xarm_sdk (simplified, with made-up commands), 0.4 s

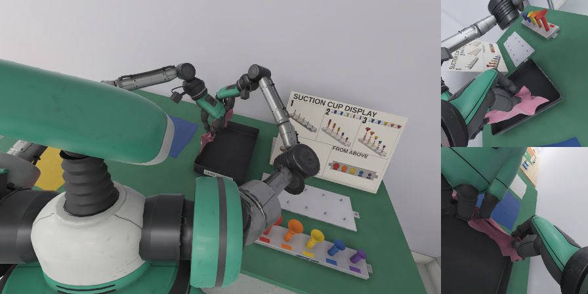R 613 -262 145, 11 -4 -99, 37 93 1, 0, tips 12 49 120, 22 55 126, 2 56 126, -12 48 121, -27 50 110. L 479 -211 150, 8 -3 -100, 35 94 0, 0, tips 16 -37 125, 22 -51 126, 9 -51 125, -13 -49 122, -28 -49 109. Base. Camera -121 -163 619, 74 -11 -67, -4 -99 11
right.set_servo_cartesian([612.9, -261.8, 145.2, 179.6, 6.9, 158.3])
right.set_gripper_position(0)
right.move_thumb(12.2, 48.5, 120.2)
right.move_index(21.5, 54.7, 125.8)
right.move_middle(2.0, 55.8, 125.8)
right.move_ring(-12.1, 47.5, 121.3)
right.move_little(-27.1, 49.8, 109.5)
left.set_servo_cartesian([478.9, -211.1, 150.2, -180.0, 4.8, 159.2])
left.set_gripper_position(0)
left.move_thumb(16.2, -37.0, 124.5)
left.move_index(22.0, -50.9, 125.8)
left.move_middle(8.5, -51.4, 125.3)
left.move_ring(-12.6, -48.5, 122.5)
left.move_little(-28.0, -49.0, 109.2)
base.move(0.0, 0.0, 0.0)

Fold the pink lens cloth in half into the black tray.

right.set_servo_cartesian([615.1, -257.2, 147.7, 179.5, 7.0, 158.2])
right.move_thumb(19.8, 76.3, 103.2)
right.move_index(19.6, 31.3, 114.6)
right.move_middle(4.9, 42.4, 119.3)
right.move_ring(-12.0, 47.3, 121.2)
right.move_little(-27.0, 49.8, 109.5)
left.set_servo_cartesian([480.1, -206.4, 153.2, -180.1, 4.7, 159.2])
left.move_thumb(21.1, -78.7, 101.4)
left.move_index(18.0, -27.1, 113.6)
left.move_middle(4.7, -39.8, 118.6)
left.move_ring(-12.2, -46.4, 121.6)
base.move(-0.1, 0.0, 0.0)
